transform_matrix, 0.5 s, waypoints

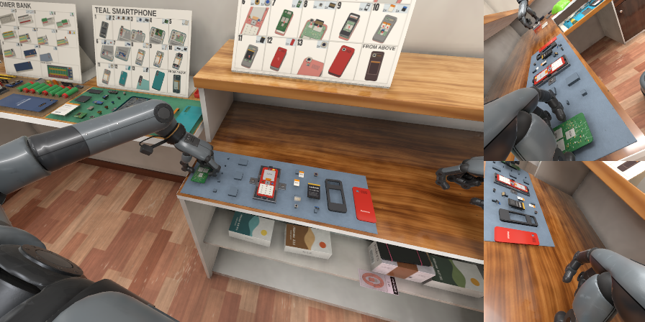R 608 -330 83, 0 0 -100, 59 81 0, 25, tips 17 18 107, 27 75 109, 6 44 75, -13 40 66. L 485 319 7, 0 0 -100, -30 95 0, 28, tips 17 -16 108, 27 -77 109, 6 -44 75, -13 -40 66. Base. Camera 125 32 506, 65 27 -71, 39 -92 0
right matrix: -0.810 0.586 0.003 0.608 0.586 0.810 0.001 -0.330 -0.002 0.002 -1.000 0.083; gripper: 0.025; thumb: 0.017 0.018 0.107; index: 0.027 0.075 0.109; middle: 0.006 0.044 0.075; ring: -0.013 0.040 0.066
left matrix: -0.954 -0.298 0.002 0.485 -0.298 0.954 -0.002 0.319 -0.001 -0.002 -1.000 0.007; gripper: 0.028; thumb: 0.017 -0.016 0.108; index: 0.027 -0.077 0.109; middle: 0.006 -0.044 0.075; ring: -0.013 -0.040 0.066
base: 0.000 0.000 0.000

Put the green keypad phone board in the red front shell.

right gripper: 0.026; thumb: 0.017 0.018 0.108; index: 0.026 0.075 0.109; middle: 0.006 0.044 0.074; ring: -0.013 0.040 0.067
left matrix: -0.954 -0.299 0.002 0.486 -0.299 0.954 -0.001 0.319 -0.001 -0.002 -1.000 0.007; gripper: 0.008; thumb: 0.018 -0.022 0.107; index: 0.026 -0.068 0.108; middle: 0.006 -0.044 0.072; ring: -0.013 -0.040 0.063
